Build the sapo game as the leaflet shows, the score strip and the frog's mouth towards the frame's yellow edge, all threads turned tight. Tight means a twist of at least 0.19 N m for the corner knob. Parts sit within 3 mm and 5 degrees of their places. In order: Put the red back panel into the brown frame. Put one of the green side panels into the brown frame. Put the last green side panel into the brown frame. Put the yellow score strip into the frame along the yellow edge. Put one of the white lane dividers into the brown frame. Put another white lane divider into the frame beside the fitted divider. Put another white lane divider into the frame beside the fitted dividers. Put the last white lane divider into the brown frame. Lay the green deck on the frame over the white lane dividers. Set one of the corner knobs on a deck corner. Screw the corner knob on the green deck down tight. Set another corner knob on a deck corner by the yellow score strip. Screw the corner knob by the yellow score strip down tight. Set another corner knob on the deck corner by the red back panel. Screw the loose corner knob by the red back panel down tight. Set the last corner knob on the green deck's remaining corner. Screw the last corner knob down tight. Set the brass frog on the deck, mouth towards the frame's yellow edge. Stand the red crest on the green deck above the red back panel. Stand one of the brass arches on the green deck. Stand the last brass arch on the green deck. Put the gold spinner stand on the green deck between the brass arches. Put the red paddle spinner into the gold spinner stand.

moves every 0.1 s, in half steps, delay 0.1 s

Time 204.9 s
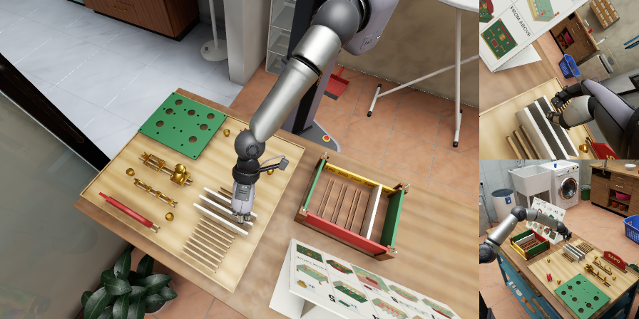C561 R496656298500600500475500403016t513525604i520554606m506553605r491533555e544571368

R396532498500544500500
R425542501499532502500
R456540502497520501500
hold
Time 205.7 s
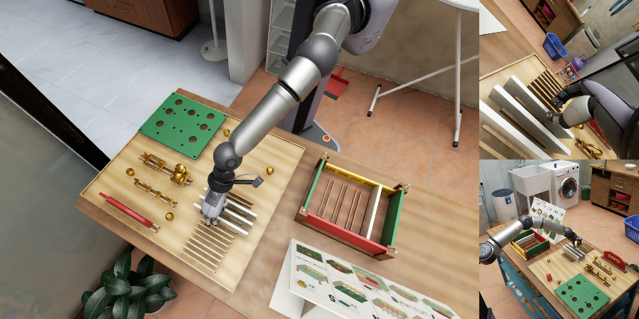C561 R479664298500600499451500413016t513525604i520554606m506553605r491533555e538587364

R500516500
R502532501
R500544500
R502546501
R502532501
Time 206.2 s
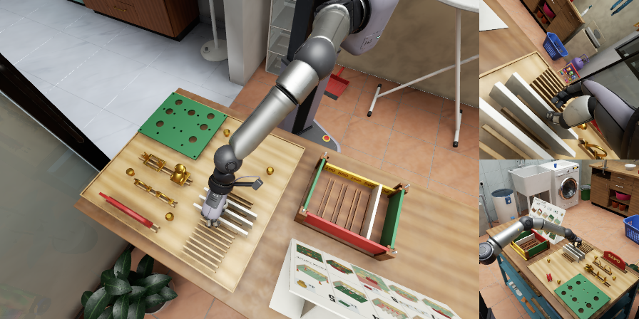C561 R479668298500600500451500413016t513525604i520554606m506553605r491533555e537589364

R502518501
hold
hold
hold
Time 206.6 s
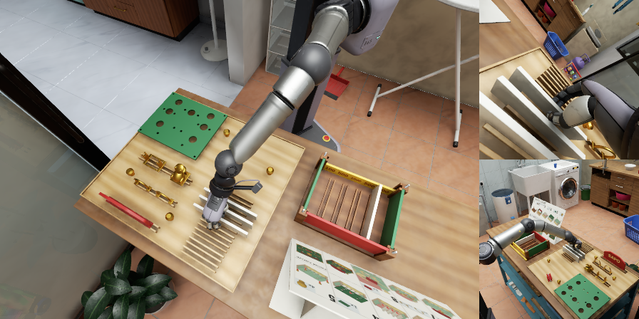C561 R479672297500600499451499413016t513525604i520554606m506553605r491533555e536592364

hold
hold
Rt500504500i500494500m500495500
hold
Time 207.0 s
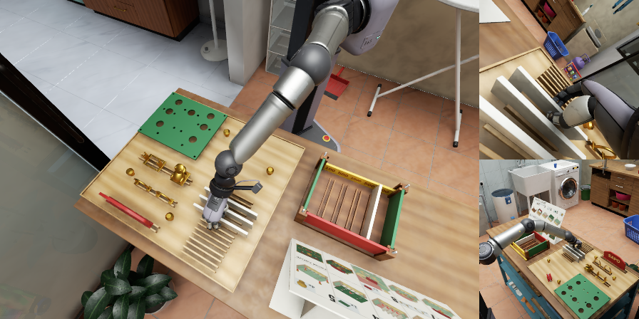C561 R479672297500600499451499413015t513525604i520553606m506553605r491533555e536592364

Rt500504500i500494500m500495500
Rt500504500i500494499m500495500
Rt500502500i500494499m500495500
Rt500501500i500498500m499499500
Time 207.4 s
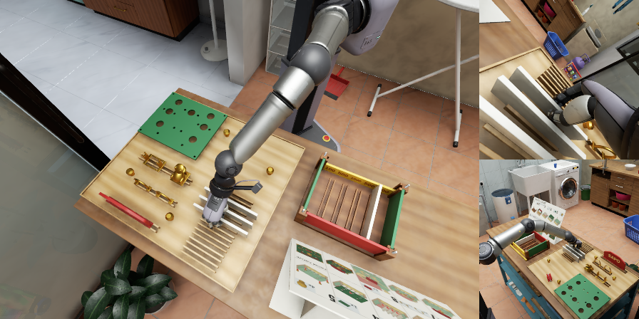C561 R479672297500600499451499413006t513529605i520546606m506547606r491533555e536592364

Rt501508497i499497498m499498498
Rt502515495i498494498m499495497r500500498
Rt502518493i498492496m499493496
Rr500500497
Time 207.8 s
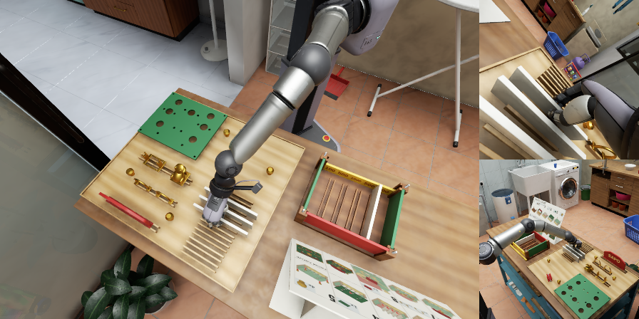C561 R479672297500600499451499413004t513530604i520546606m505547605r491533555e536592364

Ri498491496m500492496
Rr500500498
R501484503r500500498e510500495
R501462503e513488494
R504434501r500501498e520468497
